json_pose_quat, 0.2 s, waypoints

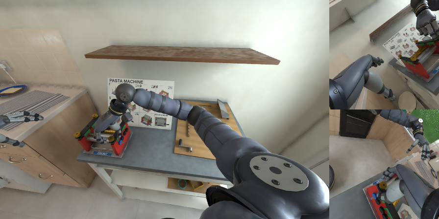R 501 -18 144, 3 0 -100, 15 99 0, 41, tips 15 18 125, 24 75 125, 6 73 125, -10 40 66, -21 39 59. L 672 248 194, 27 -50 -82, -39 73 -57, 96, tips 15 12 123, 21 -106 124, 4 -106 125, -13 -107 122, -28 -104 102. Base. Head -33 39. Camera 122 -47 546, 65 -43 -63, -55 -84 0
{"right": {"position": [0.501, -0.018, 0.144], "rotation": [0.016, 0.074, 0.997, 0.001], "gripper": 0.041, "thumb": [0.015, 0.018, 0.125], "index": [0.024, 0.075, 0.125], "middle": [0.006, 0.073, 0.125], "ring": [-0.010, 0.040, 0.066], "little": [-0.021, 0.039, 0.059]}, "left": {"position": [0.672, 0.248, 0.194], "rotation": [0.071, -0.232, 0.926, -0.288], "gripper": 0.096, "thumb": [0.015, 0.012, 0.123], "index": [0.021, -0.106, 0.124], "middle": [0.004, -0.106, 0.125], "ring": [-0.013, -0.107, 0.122], "little": [-0.028, -0.104, 0.102]}, "base": [0.000, 0.000, 0.000], "head": [-0.582, 0.677]}

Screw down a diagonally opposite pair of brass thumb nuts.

{"right": {"position": [0.501, -0.014, 0.143], "gripper": 0.042, "thumb": [0.015, 0.017, 0.124], "middle": [0.006, 0.075, 0.126]}, "left": {"position": [0.671, 0.253, 0.194], "rotation": [0.073, -0.235, 0.925, -0.288]}, "head": [-0.566, 0.680]}
